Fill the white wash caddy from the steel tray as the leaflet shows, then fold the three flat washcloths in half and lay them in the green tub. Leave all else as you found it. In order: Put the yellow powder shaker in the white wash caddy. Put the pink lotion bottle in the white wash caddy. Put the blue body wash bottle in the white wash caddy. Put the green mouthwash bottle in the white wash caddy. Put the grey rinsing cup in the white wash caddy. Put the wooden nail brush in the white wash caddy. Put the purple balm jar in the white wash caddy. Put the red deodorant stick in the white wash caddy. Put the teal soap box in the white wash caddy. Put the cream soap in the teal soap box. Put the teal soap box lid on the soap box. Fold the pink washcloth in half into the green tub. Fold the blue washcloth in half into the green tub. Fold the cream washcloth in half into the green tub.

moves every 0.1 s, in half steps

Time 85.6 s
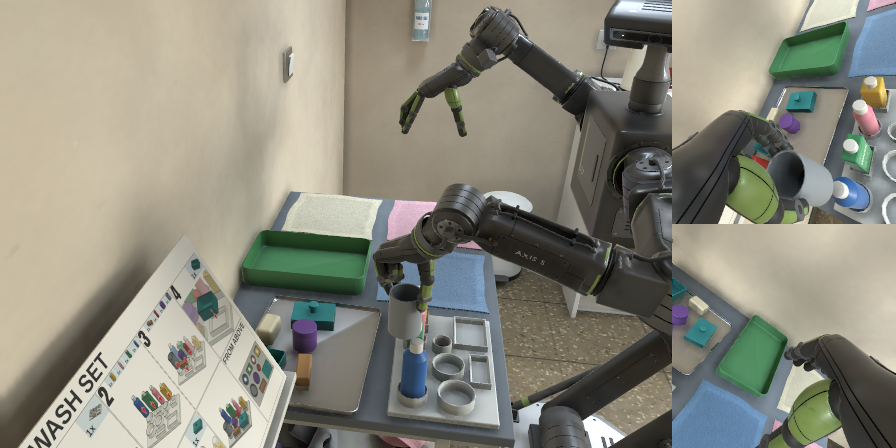C528 R551607553500600500401500516096t515488623i521606624m504606625r487607622l472604602e594570624 L531645458500600499562499422049t515490624i524427625m507426625r490457556l478458551e611612415

L573496489
L575496490
L575498490
L568506492
L559518495e559490495
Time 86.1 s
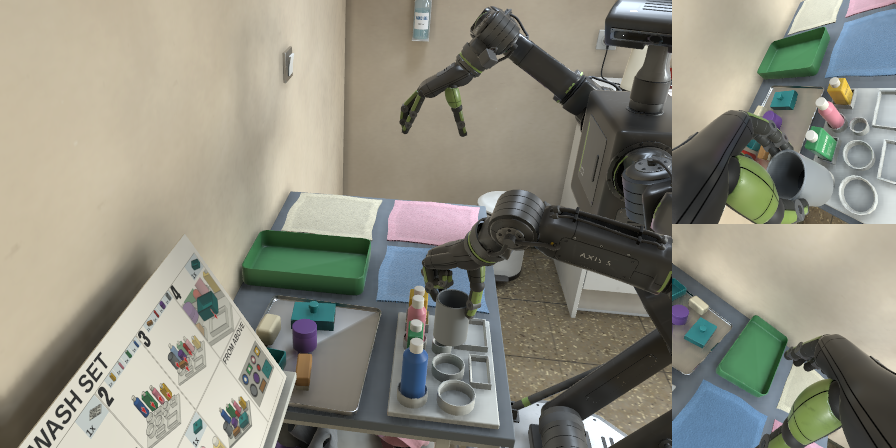C528 R552607553500600500401500516096t515488623i521606624m504606625r487607622l472604602e594570624 L550646455500600499562499422049t515490624i524427625m507426625r490457556l478458551e630606411

L545534501501500499500
L528550505
L516564506
L507568507
L502566504
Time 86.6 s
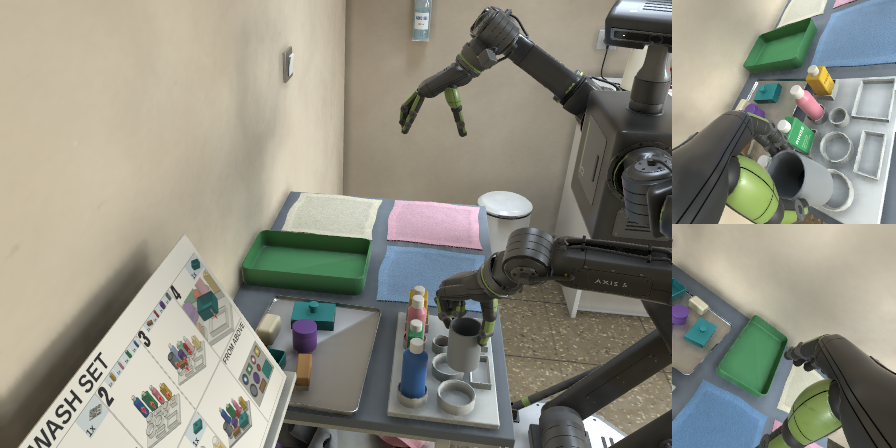C528 R551607553500600500401500516096t515488623i521606624m504606625r487607622l472604602e594570624 L555662456501600500562499422049t515490624i524427625m507426625r490457556l478458551e637605410

L500560503
L500552503
L500542503
L500534503500500500500
L501524501
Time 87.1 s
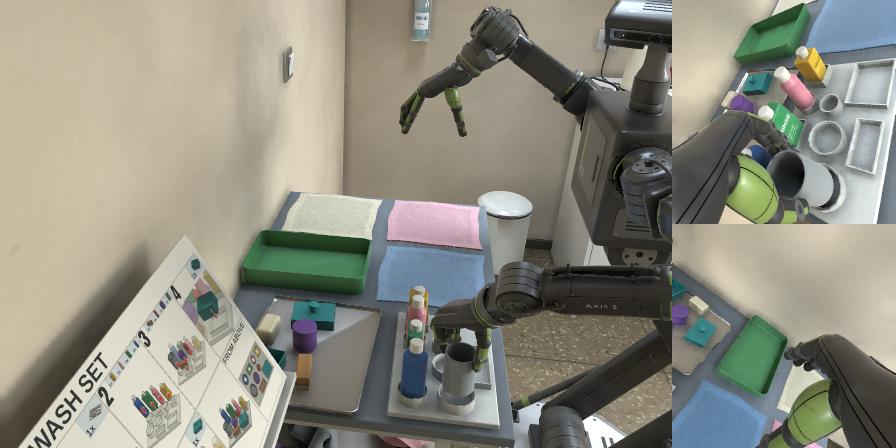C528 R551607553500600500401500516096t515488623i521606624m504606625r487607622l472604602e594570624 L554675456501600500562499422049t515490624i524427625m507426625r490457556l478458551e634606410

L503512503
L503504503
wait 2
L501496501
hold
L500500503499500501500
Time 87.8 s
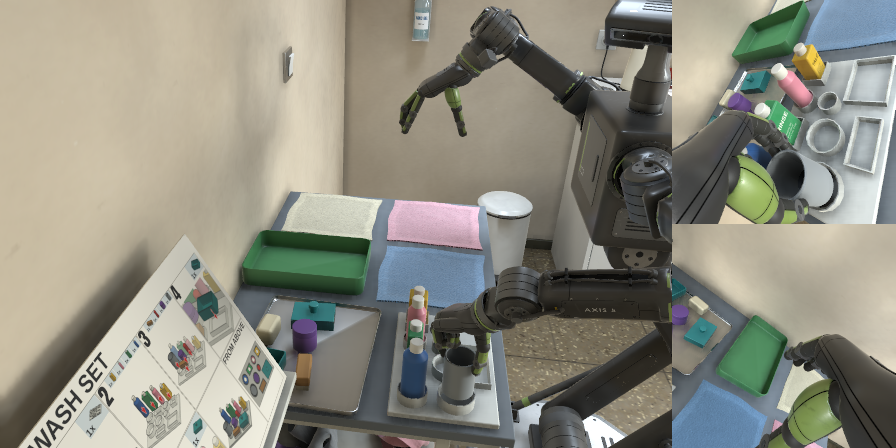C528 R551607553500600500401500516096t515488623i521606624m504606625r487607622l472604602e594570624 L554676456501600499562499422049t515490624i524427625m507426625r490457556l478458551e633606410

L499506504497500503500
L499510504
L500514503
L501518501t500484499i500508499m499508498
L503518500
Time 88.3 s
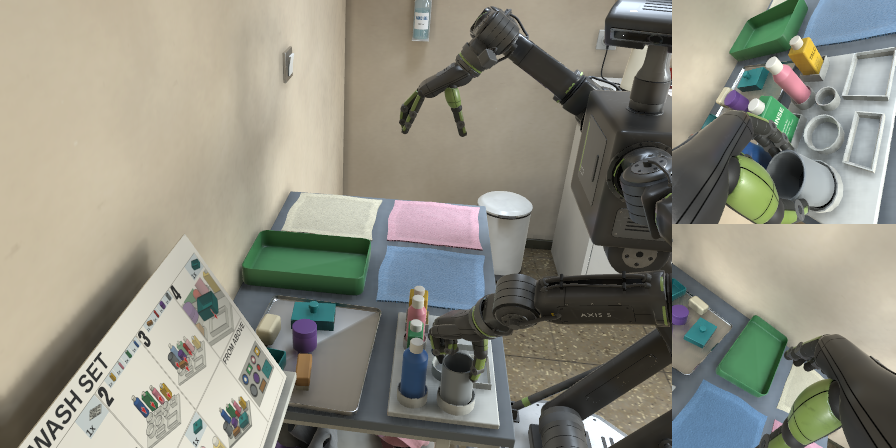C528 R551607553500600500401500516096t515488623i521606624m504606625r487607622l472604602e594570624 L554681456500600498562499422049t515490624i524427625m506426625r490457556l478458551e632606411

L501516501
L503512503
L503508503
hold
L500500503
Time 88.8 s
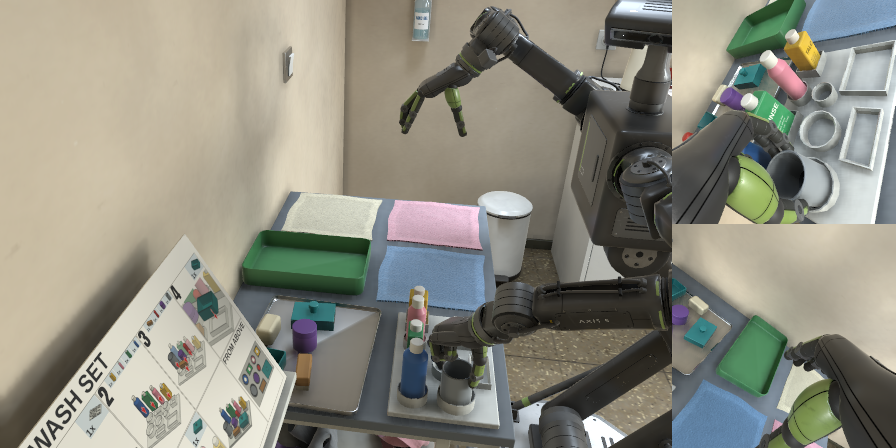C528 R551607553500600500401500516096t515488623i521606624m504606625r487607622l472604602e594570624 L554684456500600498562499422049t515490624i524427625m506426625r490457556l478458551e631607411

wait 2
L501496501
Lt501492500i499503500m500504499
Lt500501500i500501500m500501500
L503498503t500502500i500498500m500498500
Lt500504500i500496500m500496500
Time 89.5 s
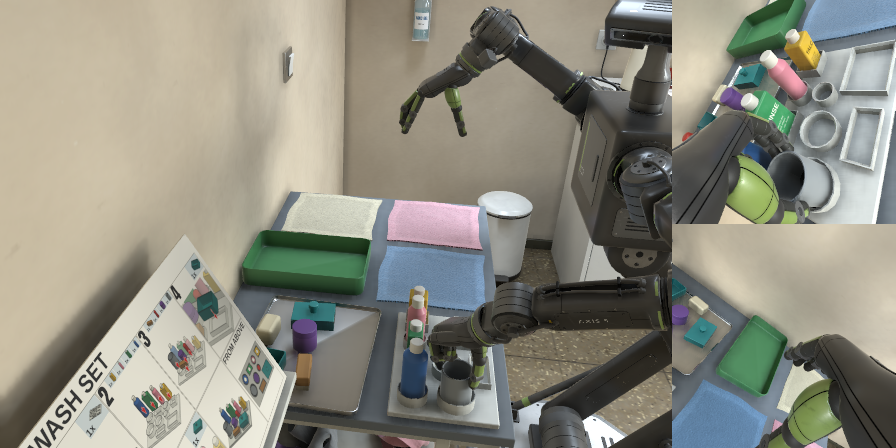C528 R551607553500600500401500516096t515488623i521606624m504606625r487607622l472604602e594570624 L554684456500600498562499422052t515493624i524427626m506425625r490457556l478458551e631607411

Lt500508500i500484500m500486500r500501502l500501501
Lt500511500i500482500m500484500r500503503l501503503
Lt500506500r500502506l501502505
Lt500499500r500501504
Li499499500l500500502
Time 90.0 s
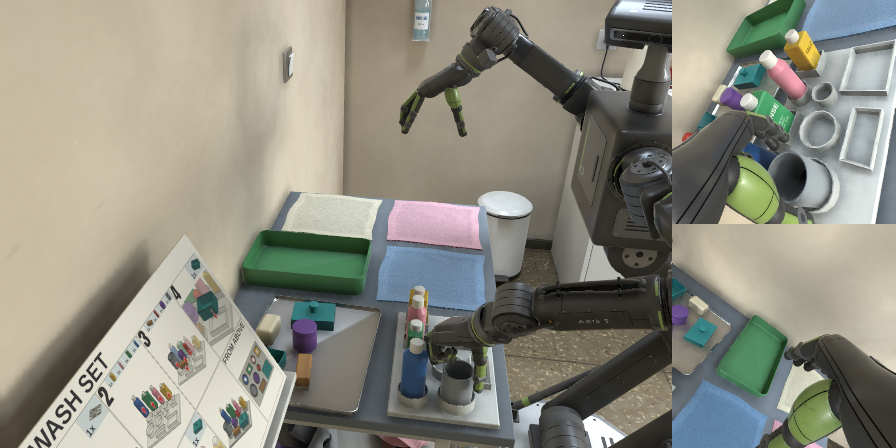C528 R551607553500600500401500516096t515488623i521606624m504606625r487607622l472604602e594570624 L554684456500600498562499422079t515502625i524407626m506408625r490460561l479461555e631607411

Lm500499500r500500502l500500503
Lr500500502
Lt500499500r500500502l500500503
Lr500500502
R503494503 L501492501r500500502
R503480503e500482497 L501478501r500500502e500486500
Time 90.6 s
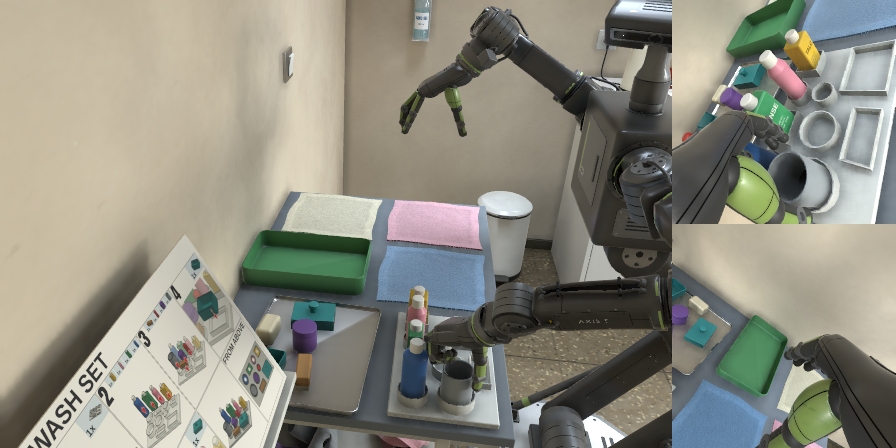C528 R551607553500600500401500516096t515488623i521606624m504606625r487607622l472604602e594570624 L554684456500600498562499422076t515499625i523407626m506408625r490460565l478461559e631607411

R503462503e500464497 L501462501e500470500
R503452503e498454496 L501452501e500458500
R503456503e498456496 L503456503e500456500
R501466501e497462497 L503464503e497460500
R501480501 L501480501e497476500
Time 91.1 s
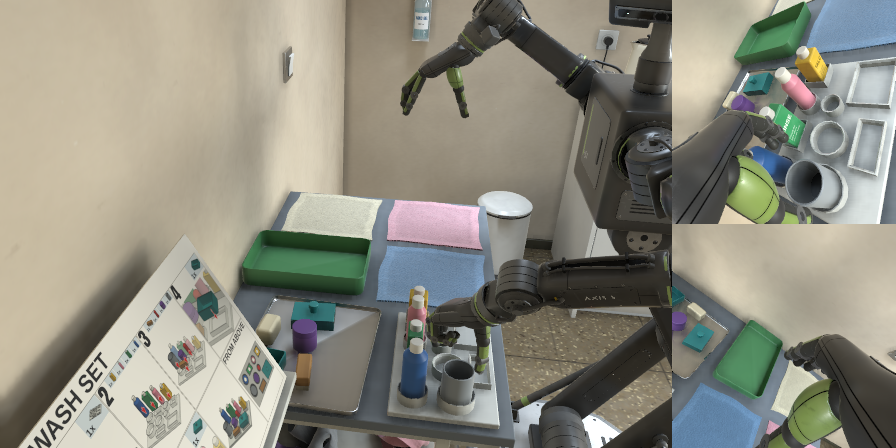C528 R551596553500600500401500516096t515488623i521606624m504606625r487607622l472604602e594559624 L554673456500600498562499422076t515499625i523407626m506408625r490460566l478461559e631597411

R504494501
hold
hold
hold
L503488503t500497500i500502500m500504500
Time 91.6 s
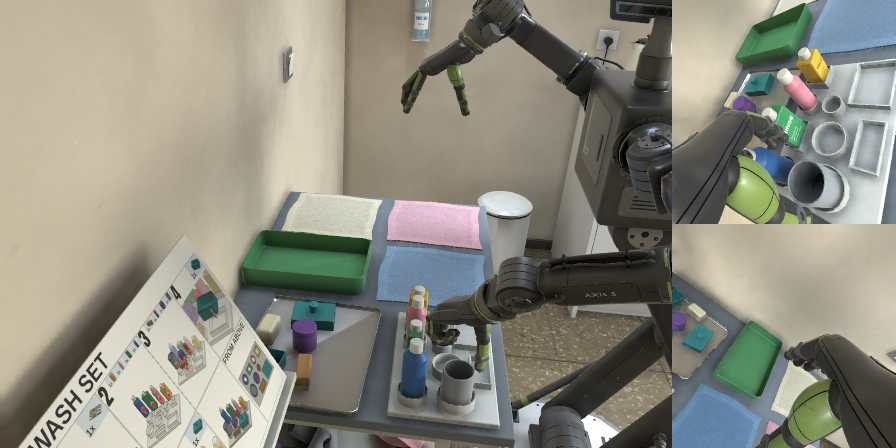C528 R552596553500600500401500516096t515488623i521606624m504606625r487607622l472604602e594558624 L554673456500600498562499422076t515499625i523407626m506408625r490460566l478461559e631596411

L503478503t500496500i500508500m500505500
L501468501t500496500i500503500m500505500
L499460501t500496500i500503500m500505500
L489460503500494500500t500496500i500503500
L476464508500488500500
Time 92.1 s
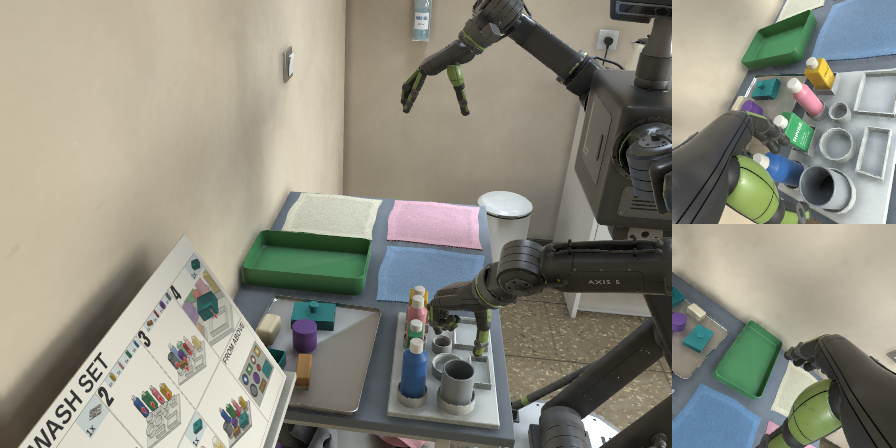C528 R552596553500600500401500516096t515488623i521606624m504606625r487607622l472604602e594558624 L553665456500600498564499423064t515493625i523414626m506415625r490460566l478461559e632595410

L458476513501480501500t500497500i500500499m500502500l501500500
L444488516503474503500t500492500i500502500m500504500r500500498l501500499
L438494516503470503500t500498500i500501500m500501500r500500499l501500500
L437496518501470501500t500501500i500501500m500498500r500500501
L437496518500470503500r500500501l500500501
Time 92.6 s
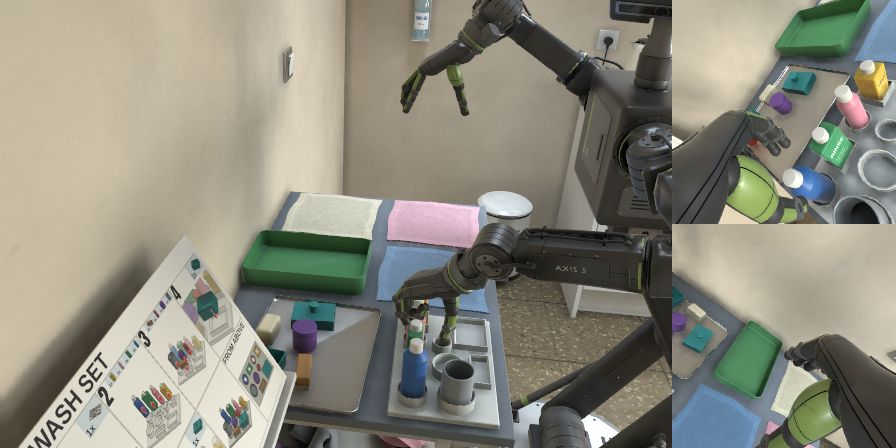C528 R551596553500600500401500516096t515488623i521606624m504606625r487607622l472604602e594558624 L538662460499600500580501440057t515489625i523416625m506417625r490460566l479461559e622599412

L437496518502470504500
L436494517503470503500
L436496517503470503500
L437502518502472504500
L438508519502474504500
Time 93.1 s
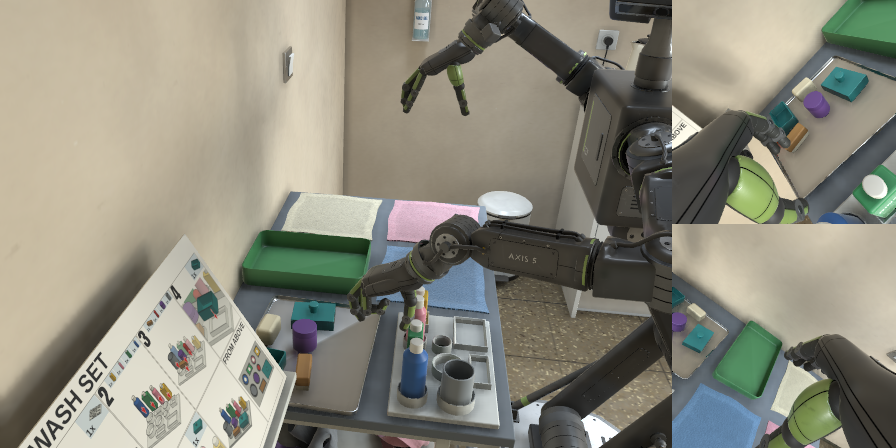C528 R551596553500600500401500516096t515488623i521606624m504606625r487607622l472604602e594558624 L520662464497600501593504463059t515490625i523416625m506415625r490460566l479461560e608605416

L438516519500476503500
L440524518500478503500e442516531
L441528519500478503500e445518533
L438526519499478504500
L441530519500478503500
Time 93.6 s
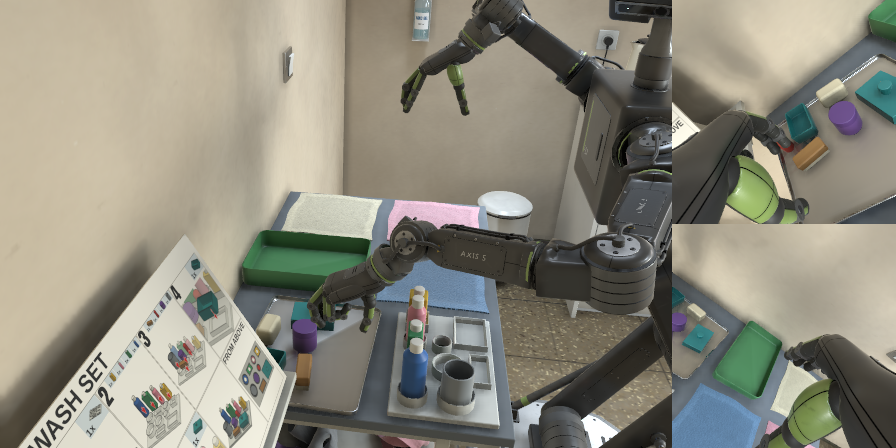C528 R552596553500600500401500516096t515488623i521606624m504606625r487607622l472604602e594558624 L502669469494600501599506484059t515490625i523416625m506415625r490460566l479461560e593610425

L441530519500480503500
L448530518500482503500
L457532514499484504500
L472532510499490504500
L483532506
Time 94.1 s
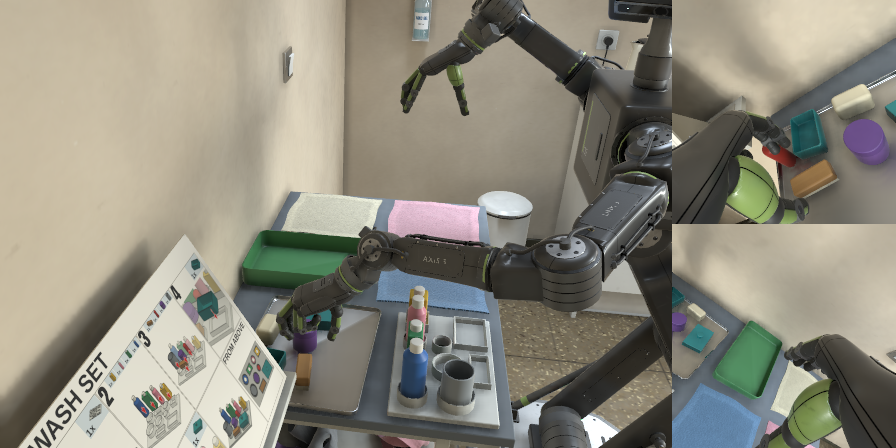C528 R551596553500600500401500516096t515488623i521606624m504606625r487607622l472604602e594558624 L489678473492600500600508499059t515490625i523416625m506415625r490460566l479461560e583617435

L493528505
L497520503500500500500
L500508503
hold
L503498503
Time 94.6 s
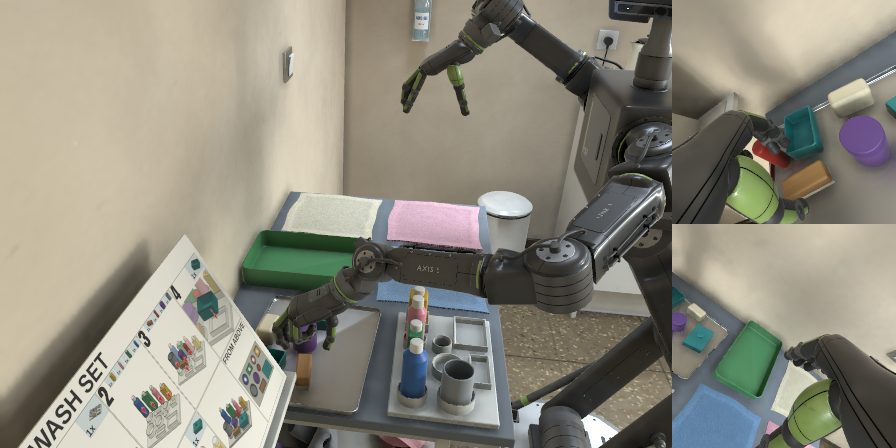C528 R552596553500600500401500516096t515488623i521606624m504606625r487607622l472604602e594558624 L488683473492600500600508499059t515490625i523416625m506415625r490460566l479461560e581620437

hold
Lt500494500i500506500m500506500
L501502501t500489500i500512500m500512500
L500508500t500499500i500501500m500501500
L499516501t500494499i500502499m500502499r500500499l500500499
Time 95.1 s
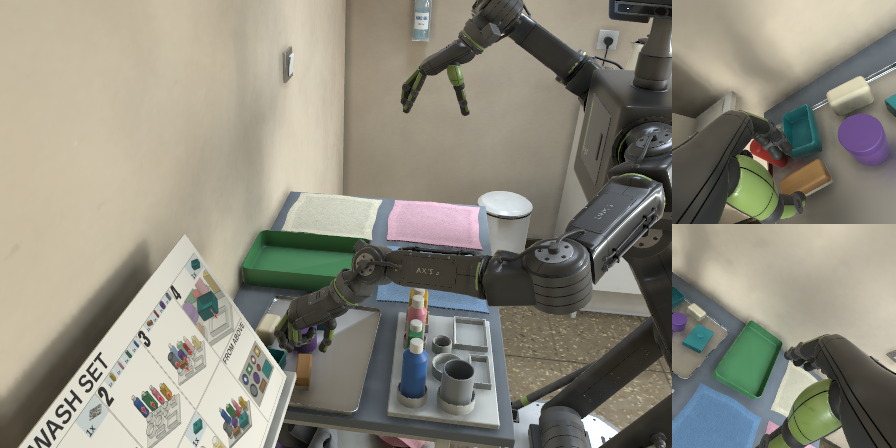C528 R552596553500600500401500516096t515488623i521606624m504606625r487607622l472604602e594558624 L487685473492600500600508499047t515484625i523422625m506421625r490460566l479461560e581620438

L497522500t500496500i500504500m500504500r499500500l500501500
L497528500499502501500t500496500i500505500m500505500r499500500l500500501
L497530500t500498500i500504500m500504500r500500501l500500501
L499528501t500496499i500501500r501500500l501500500e491508513
L501524501t500490498i500503499m500504499r500500497l501500498
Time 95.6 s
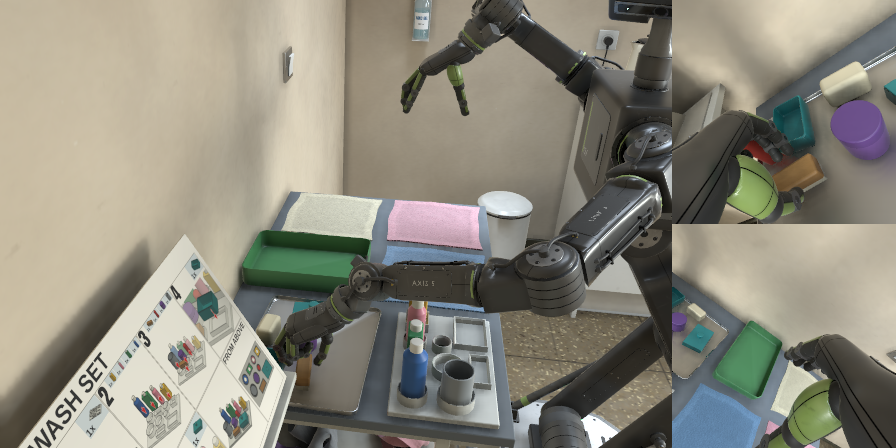C528 R551596553500600500401500516096t515488623i521606624m504606625r487607622l472604602e594558624 L486693473492600499600508498035t515478624i523427625m506427625r490460566l479461560e580623441

L503518503t500498500i500501500m500501500r500500499l500500499
L503514503t500495500i500503500m500503500r500499499l500499499
Lt500505501i500499501m500499501r500500501l500500501
Lr500500501
L503498500
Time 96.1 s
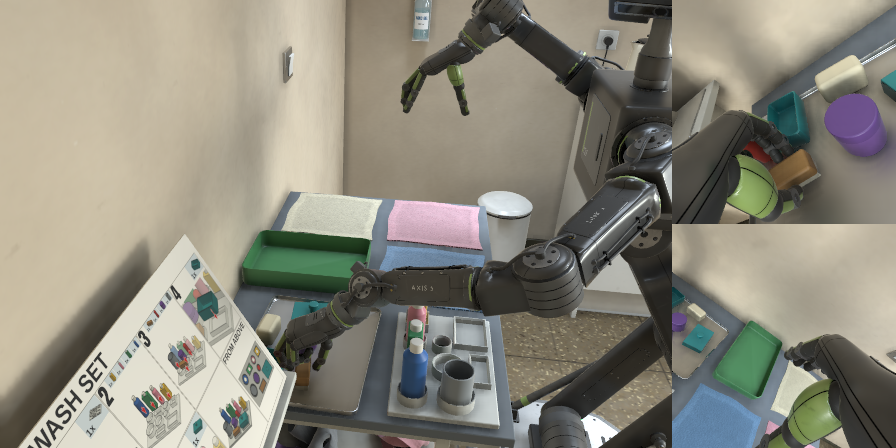C528 R551596553500600500401500516096t515488623i521606624m504606625r487607622l472604602e594558624 L486696473491600499600509498034t515477624i523428626m506428625r490460566l479461559e580625442

hold
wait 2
Lt500495500i500506500m500505500
hold
Lt500495500i500506500m500505500
Lt500496500i500506500m500505500
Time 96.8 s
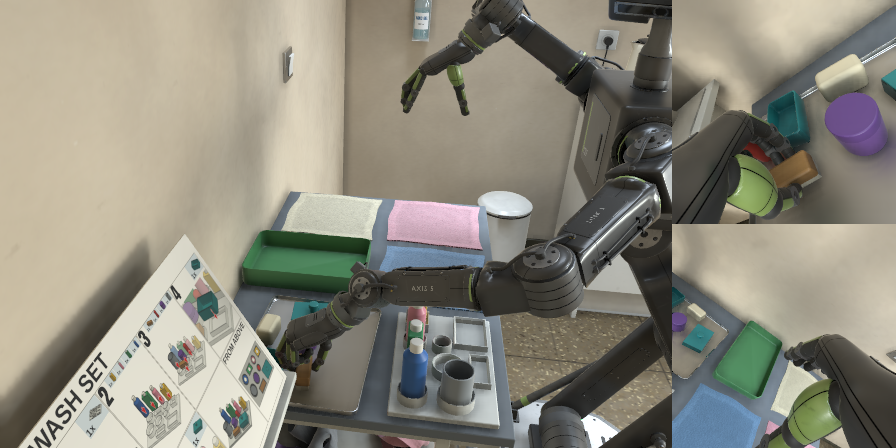C528 R552596553500600500401500516096t515488623i521606624m504606625r487607622l472604602e594558624 L486696473491600499600508498026t515474624i524434626m506433626r490460566l479461559e580625442

Lt500501500i500501500m500505500
Lt500496499i500503499m500502499
Lt501490497i499504498m500503498r500500498l500500498
Lt501484496i499507498m500504497r500500497l501500497
Lm500505498r500500497
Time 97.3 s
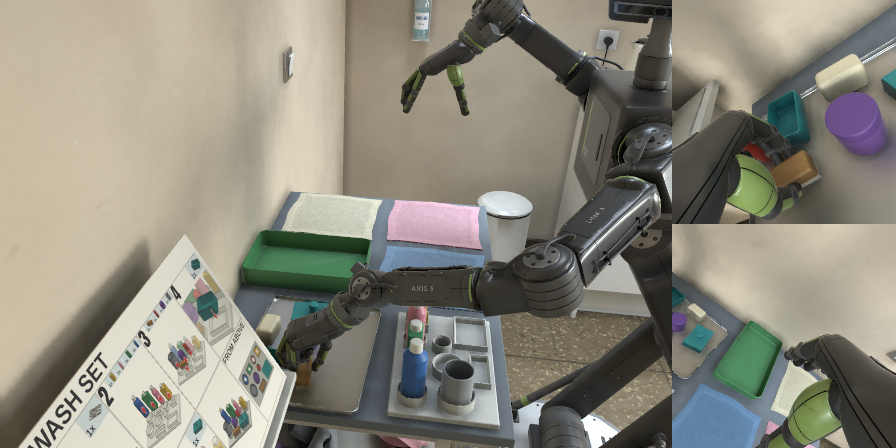C528 R551596553500600500401500516096t515488623i521606624m504606625r487607622l472604602e594558624 L486696473492600499600508498024t515473624i523435625m506434625r490460564l479461557e580625442

Lm500506498r500500497l501499497
Li499508498r500500497
Lr500500497l500500498
Lr500500497l500500498
L503492503
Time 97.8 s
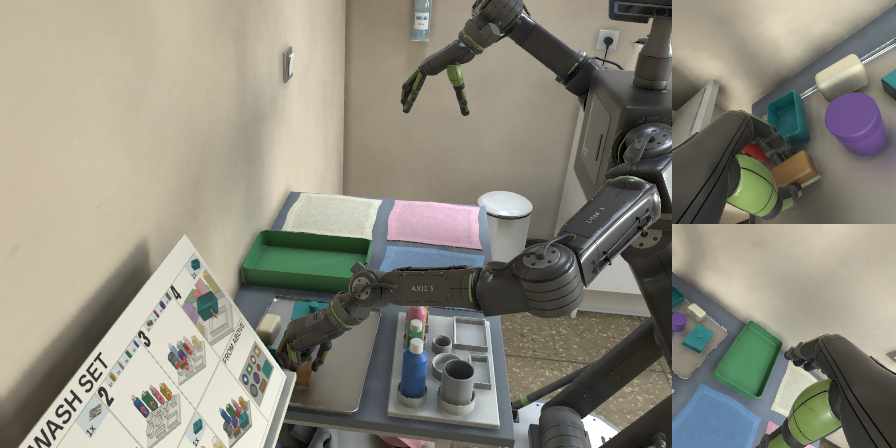C528 R552596553500600500401500516096t515488623i521606624m504606625r487607622l472604602e594558624 L486696473492600499600508498023t515473624i523435625m506434625r490460559l479460554e580625442

L503484503i499507498r500499498l500499498
L503474500
L504466501
L506458503r500499498l500499499
L507450501
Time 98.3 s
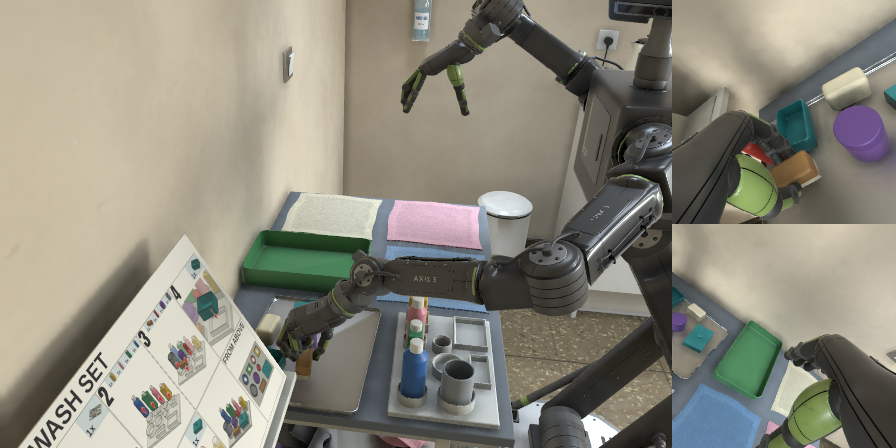C528 R551596553500600500401500516096t515488623i521606624m504606625r487607622l472604602e594558624 L487689473491600499600509498023t515473624i523435625m506434625r490459557l478459552e580622439

L513446501
L526442505500502500500t502486496r499498499
L540444507500504500500
L554450512500504500500
L563454515500504500500
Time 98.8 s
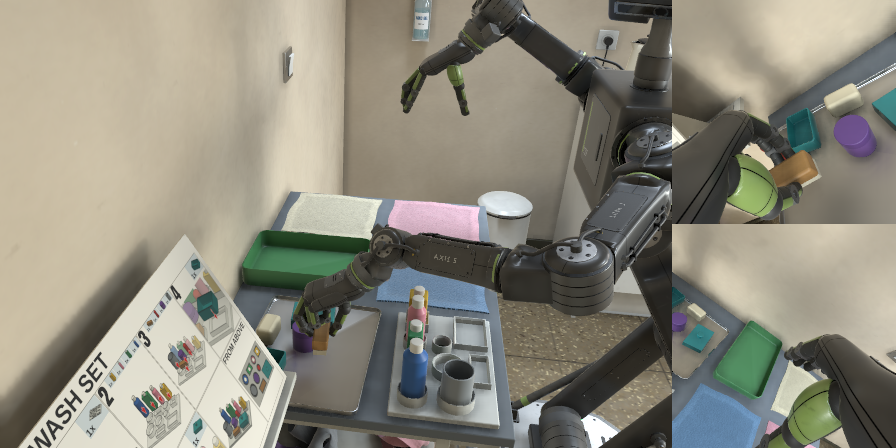C528 R552596553500600500401500516096t515488623i521606624m504606625r487607622l472604602e594558624 L496675474491600499600509496023t515473624i523435625m506434625r490457556l478459551e586616432

L563456515500506500500
L563456515499506499500e529472472
L564456516500506497500
L566458514501506499500
L564460513500506500500
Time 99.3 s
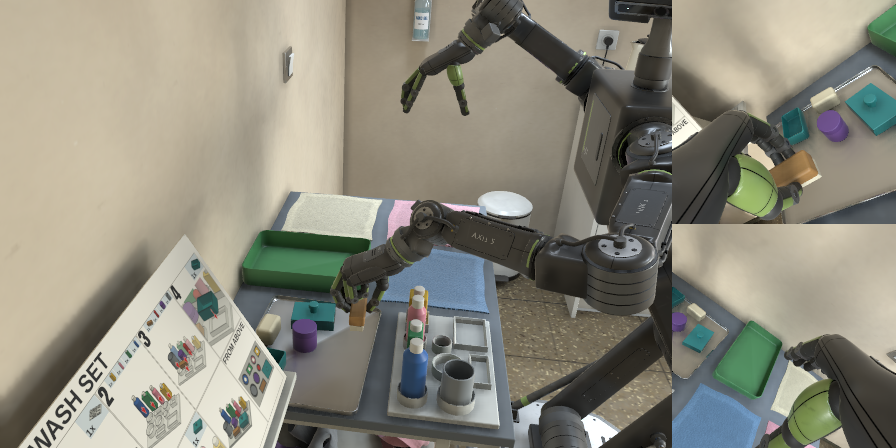C528 R551596553500600500401500516096t515488623i521606624m504606625r487607622l472604602e594558624 L513664478491600500599509491023t515473624i523435625m506434625r490457556l478459551e595610423

L567464510
L570476507
L574486503501502499500
L576494500
L579498497
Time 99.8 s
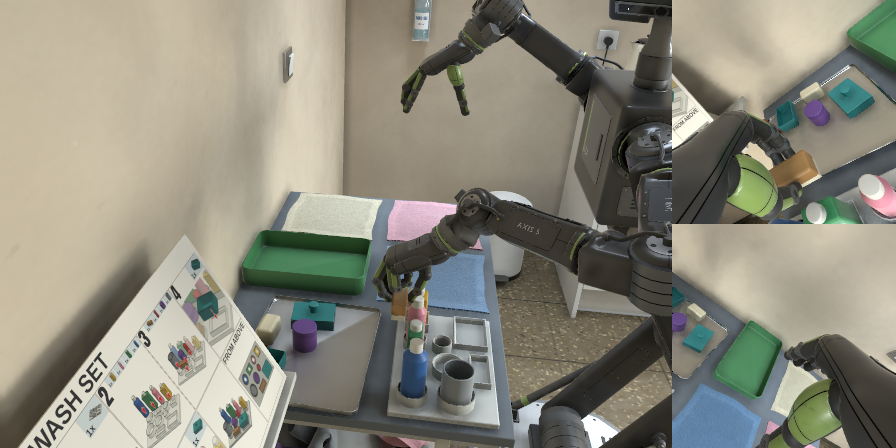C528 R552596553500600500401500516096t515488623i521606624m504606625r487607622l472604602e594558624 L532660479491600501599509489023t515473624i523435625m506434625r490457556l478459551e607606417

L578500496
L576502497
L575504499
L571512497
L565524498
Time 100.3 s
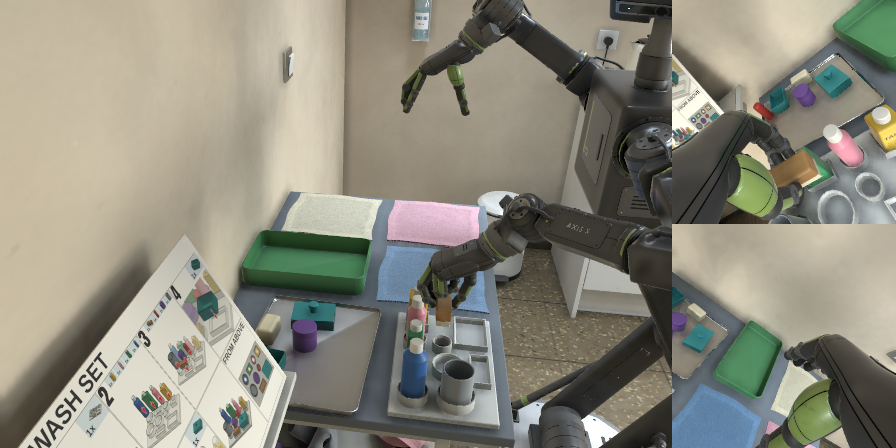C528 R552596553500600500401500516096t515488623i521606624m504606625r487607622l472604602e594558624 L551662477491600500599509489023t515473624i523435625m506434625r490457556l478459551e620600412

L558538496
L552550497
L548554498
L545554498501500499500
L541550497
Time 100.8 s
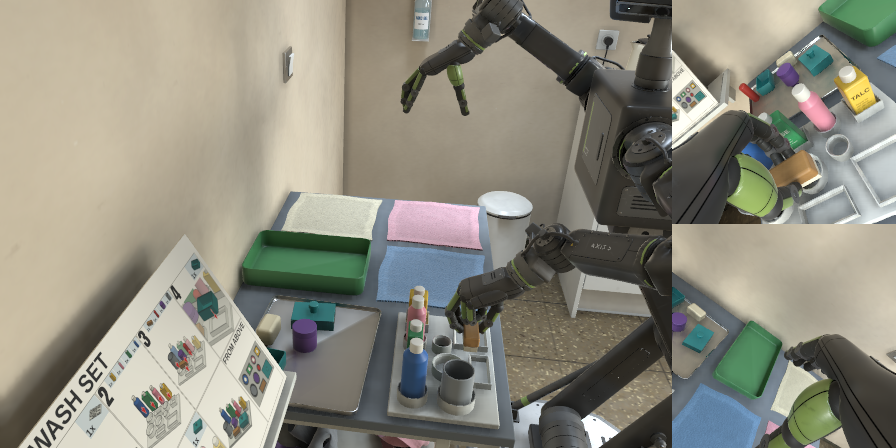C528 R551596553500600500401500516096t515488623i521606624m504606625r487607622l472604602e594558624 L564676476492600501599508489023t515473624i523435625m506434625r490457556l478459551e625598411

L535546497
L525540499
L517536499
L511528500
L510520501
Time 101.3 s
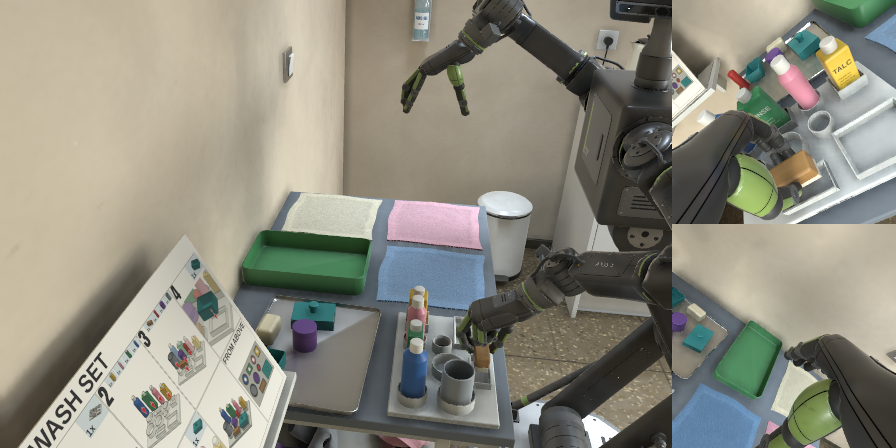C528 R551596553500600500401500516096t515488623i521606624m504606625r487607622l472604602e594558624 L569687475492600501599508489023t515473624i523435625m506434625r490457556l478459551e623600412

L504510501
L503504503
hold
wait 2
L501500499
L503504497497500500500
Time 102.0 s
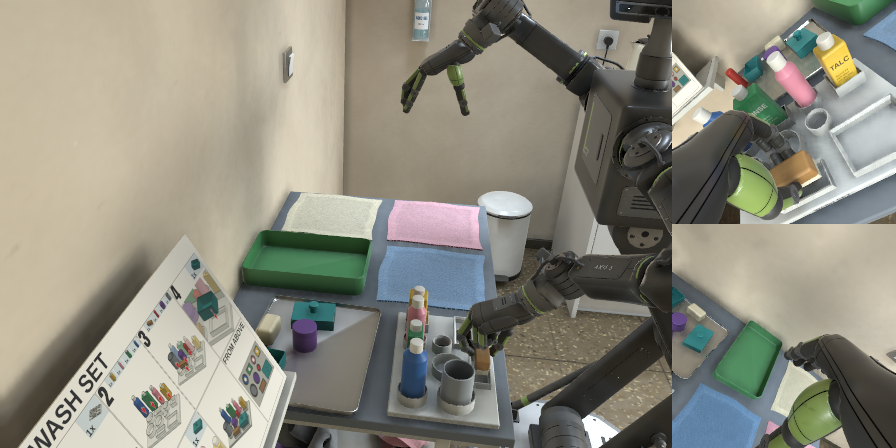C528 R552596553500600500401500516096t515488623i521606624m504606625r487607622l472604602e594558624 L569688475492600501599508489023t515473624i523435625m506434625r490457556l478459551e622601412

L503510497
L503514500
L501516501
L501514501
L501512501
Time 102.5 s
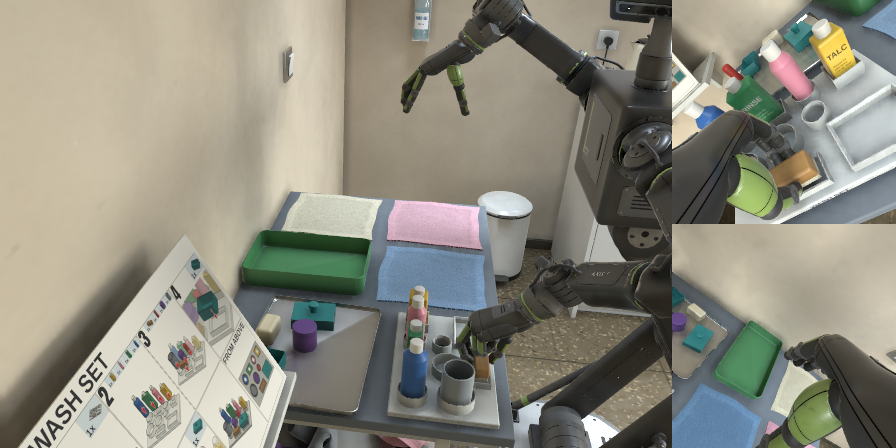C528 R551596553500600500401500516096t515488623i521606624m504606625r487607622l472604602e594558624 L569692474492600499599508489023t515473624i523435625m506434625r490457556l478459551e621604412

L501508501
hold
hold
hold
Lt501493499i500504499m500503499
Lt499500500i500501500m500501500
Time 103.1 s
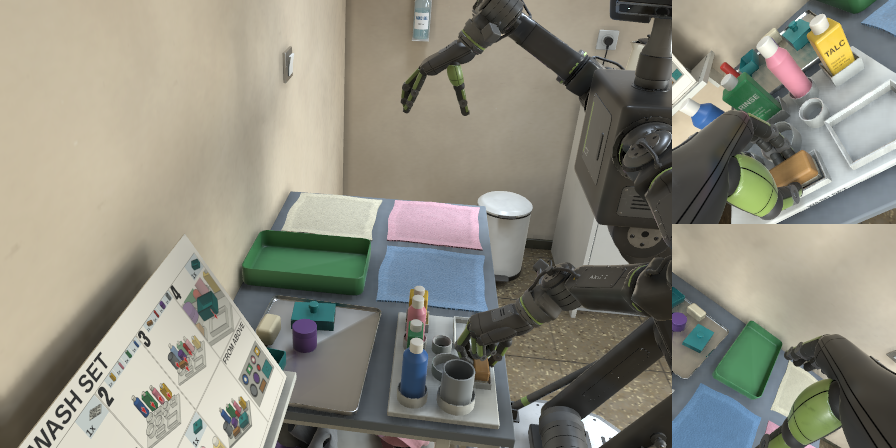C528 R552596553500600500401500516096t515488623i521606624m504606625r487607622l472604602e594558624 L569693474492600499599508488024t515474624i524435625m507434625r490457556l478459551e620604412

Lt500502500i500498500m500498500
Lt500503500i500495500m500495500
Lt500503500
Li500495500m500497500r500501501l500500501
L503498503m500498500r500502504
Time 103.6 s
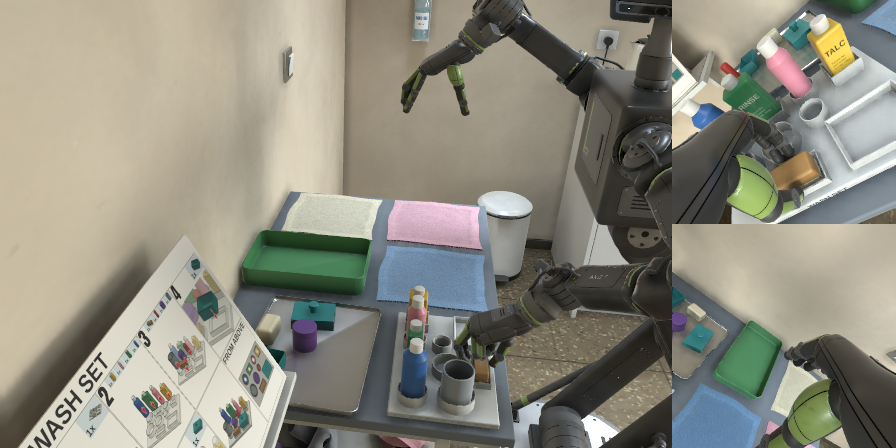C528 R552596553500600500401500516096t515488623i521606624m504606625r487607622l472604602e594558624 L569693474492600499599508489034t515478624i524429626m507429625r490458557l478458552e620604412

Li500499500r500501503l501502505
Lr500501506l500501504
Lr500501505l500501502
Lr500500504l500500502
Lr500500502
Lr500500502
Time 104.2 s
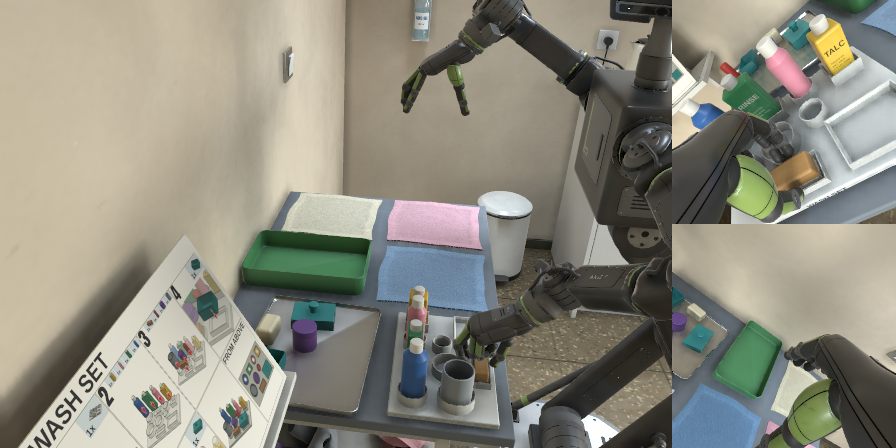C528 R552596553500600500401500516096t515488623i521606624m504606625r487607622l472604602e594558624 L570693474492600499599508489035t515478624i524428626m507428625r490459564l478460557e620604412

L501494501t500505500i500495500m500496500l501500502
L501486501
L499478501r500500501
L499470501l500501501
L497462503
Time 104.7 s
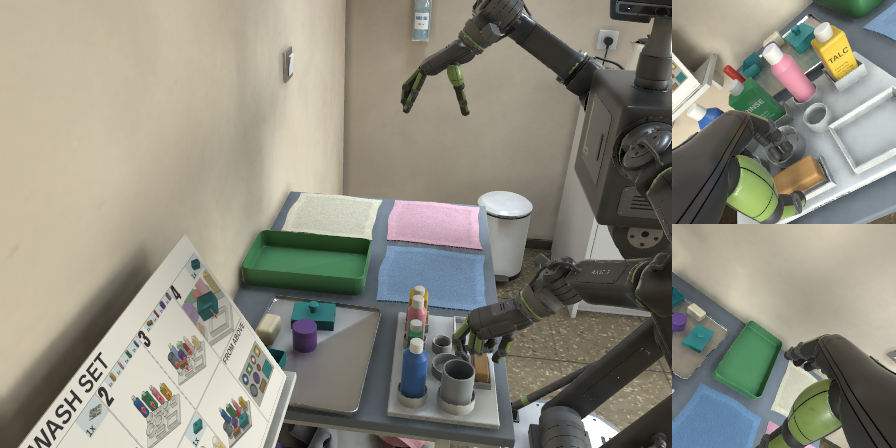C528 R552596553500600500401500516096t515488623i521606624m504606625r487607622l472604602e594558624 L569690474492600499599508489044t515483624i524424626m507424625r490460566l479460559e622602412

L492454503
L482448505500496500500
L472444510499492499500
L465440511499490499500
L462440511500490500500
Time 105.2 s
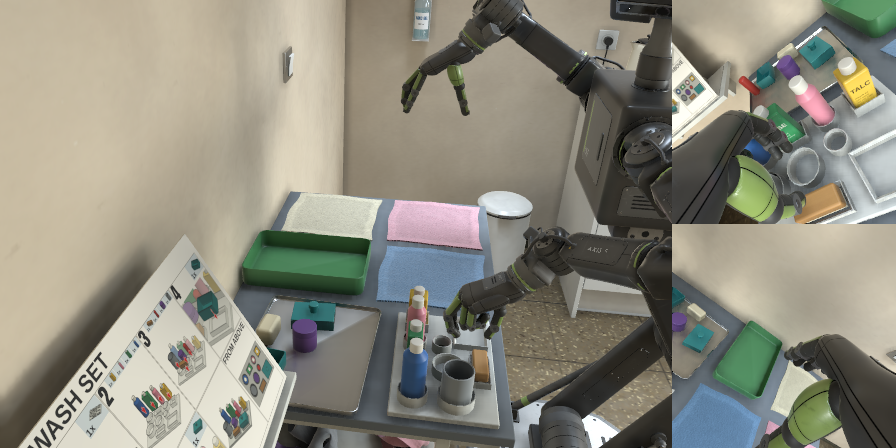C528 R552596553500600500401500516096t515488623i521606624m504606625r487607622l472604602e594558624 L563676476493600499600507494044t515483624i524423626m507424625r490460566l478461559e623600412

L458444513500490500500
L454450514500490500500
L447462516500486500500
L440478518500482500500e434526521
L433490520500480500500e426524527
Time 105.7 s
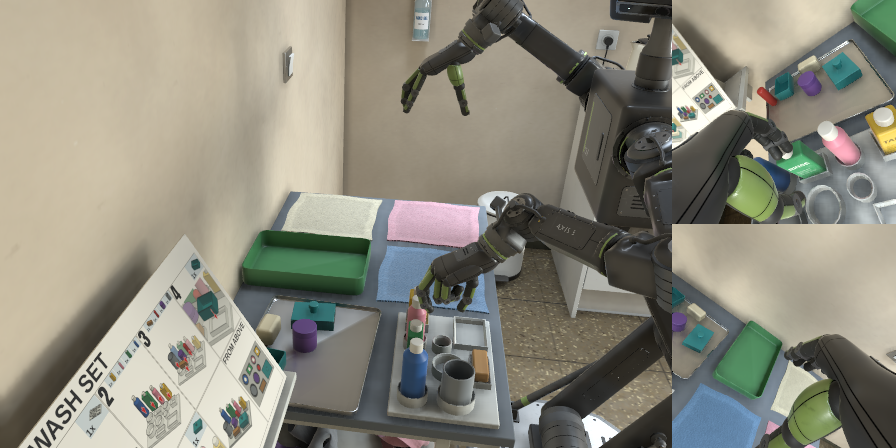C528 R552596553500600500401500516096t515488623i521606624m504606625r487607622l472604602e594558624 L551666479493600499600507504044t515483624i524423626m507424625r490460566l478461559e612605415

L430494520499478501500
L431496521499478501500
L431494521499478501500
L431494521500480500500
L431498521500480500500
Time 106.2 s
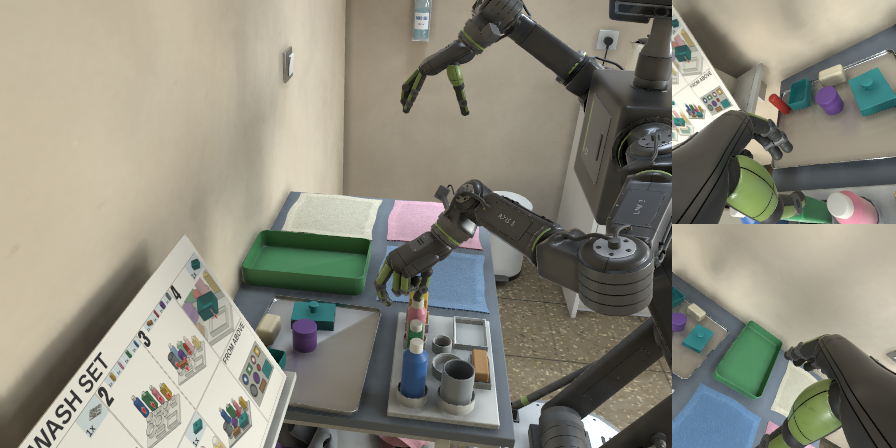C528 R551596553500600500401500516096t515488623i521606624m504606625r487607622l472604602e594558624 L530665485494600497596506526044t515483624i524423626m507424625r490460566l478461559e593611425

L430502520500480503500
L433508520500484503500
L434514518499486501500
L434518518499486501500e455510548
L434520518501486501500
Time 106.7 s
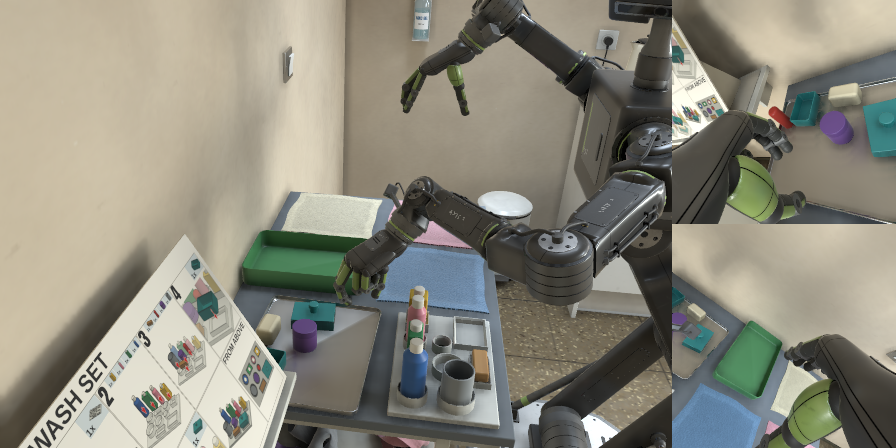C528 R551596553500600500401500516096t515488623i521606624m504606625r487607622l472604602e594558624 L511668490494600496591507540044t515483624i524423626m507424625r490460566l478461559e579616438

L434520518501488501500
L437522518499488501500
L437522518499488501500
L443522518499488501500
L454520514500490503500
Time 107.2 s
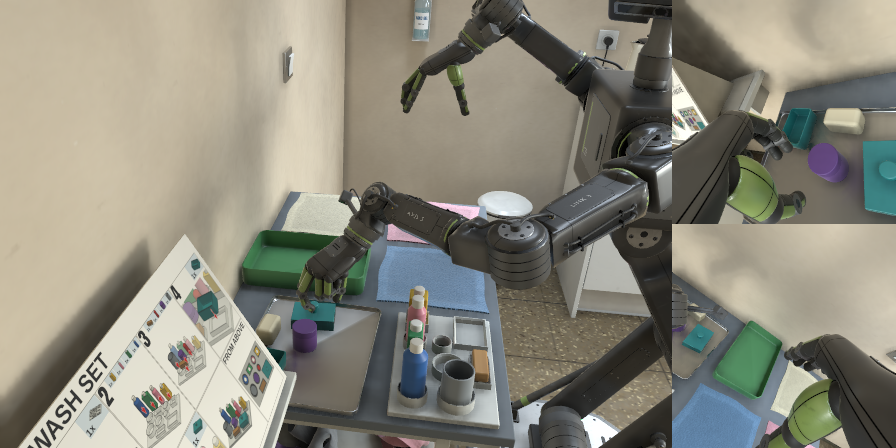C528 R551596553500600500401500516096t515488623i521606624m504606625r487607622l472604602e594558624 L493675494495600495586507551044t515483624i524423626m507424625r490460566l478461559e570620453

L465522511501494501500
L476522508
L485520508
L492516506
L497510503
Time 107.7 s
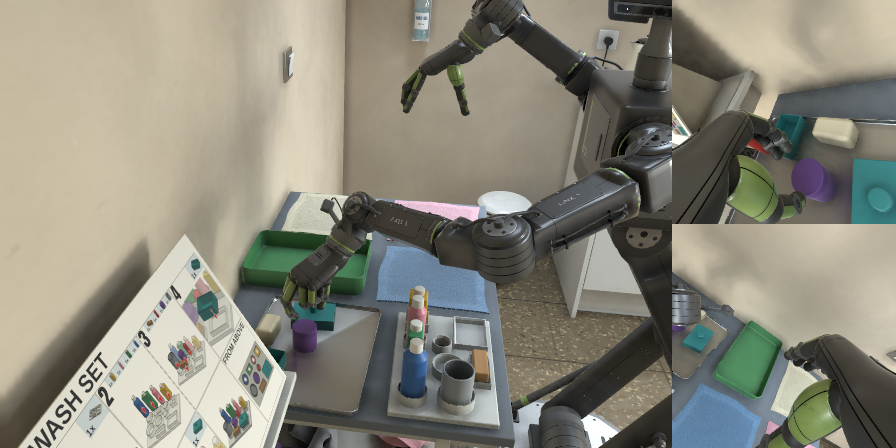C528 R552596553500600500401500516096t515488623i521606624m504606625r487607622l472604602e594558624 L486681496495600495585507553044t515483624i524423626m507424625r490460566l478461559e567623461

hold
hold
hold
L501500501500498500500t500511500i500489500m500488500
L501502501
L501506501
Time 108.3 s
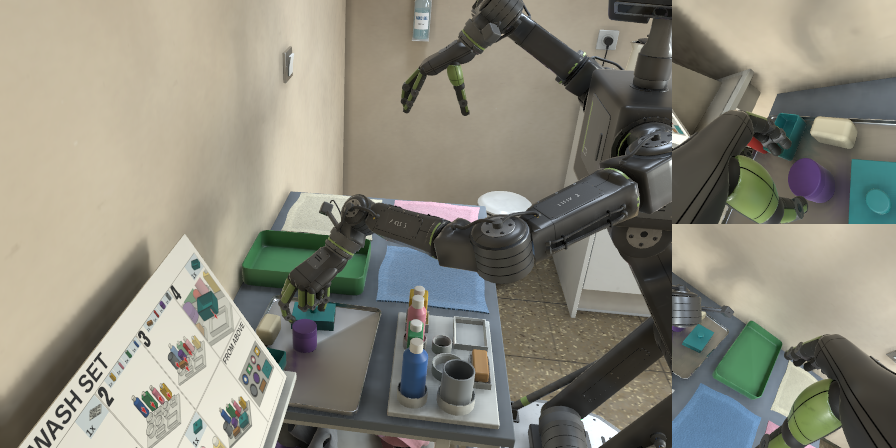C528 R552596553500600500401500516096t515488623i521606624m504606625r487607622l472604602e594558624 L486682496495600495584507553056t515488625i524417626m507418625r490460566l478461559e567623462

L500508500499498501500
L499510501
L499512501e496500510
L500514500
L501512501501498501500
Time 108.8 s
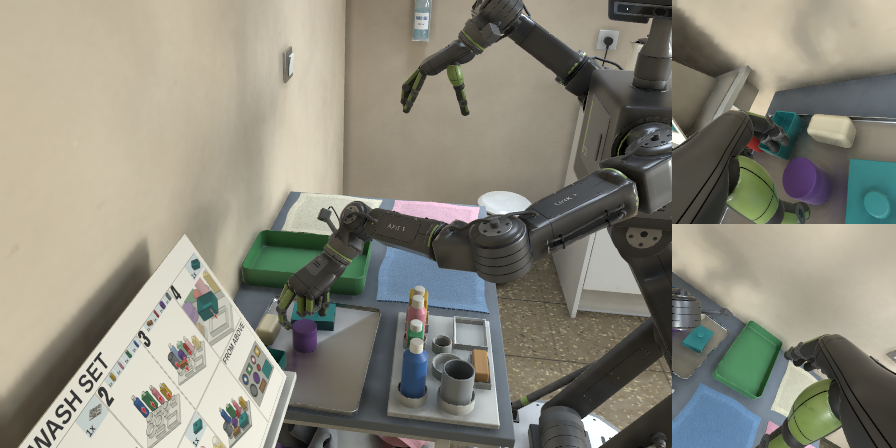C528 R551596553500600500401500516096t515488623i521606624m504606625r487607622l472604602e594558624 L485686496494600495584508554066t515494624i524413626m507412625r490460566l478461559e567624463

L503514503
L501512501
L501512501
L501512501
L504512501
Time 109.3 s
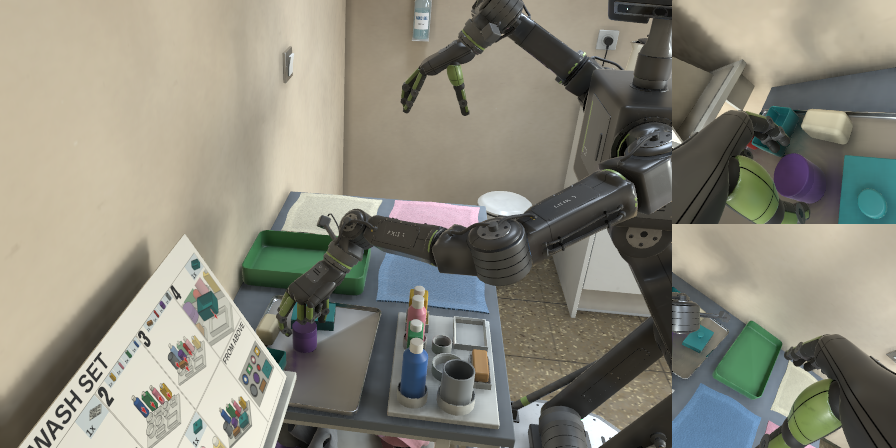C528 R552596553500600500401500516096t515488623i521606624m504606625r487607622l472604602e594558624 L485690496494600496583508555066t515494624i524413626m507412625r490460566l478461559e567626464

L504510501
L503508503
L501504501
L501500501
hold
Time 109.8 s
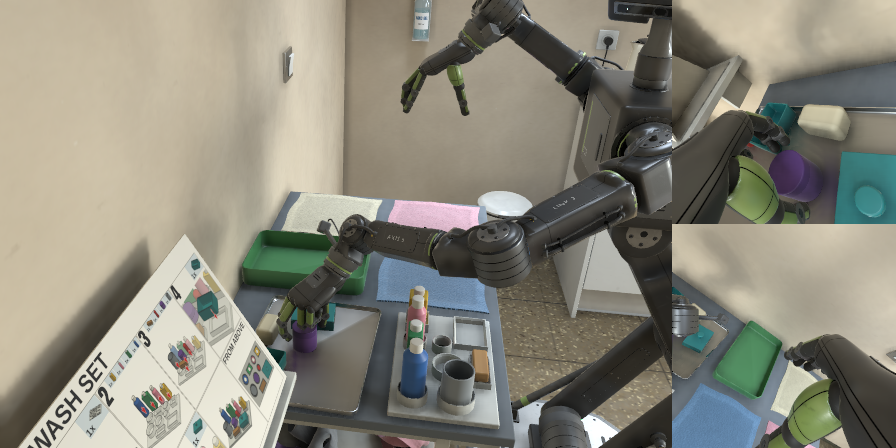C528 R551596553500600500401500516096t515488623i521606624m504606625r487607622l472604602e594558624 L485693496494600495583508555066t515494624i524413626m507412625r490460566l478461559e568627465

hold
Lt500494500i500504500m500505500
hold
Li500504500m500505500
Lt500496500i500504500m500505500
Lt500496500i500505500m500505500
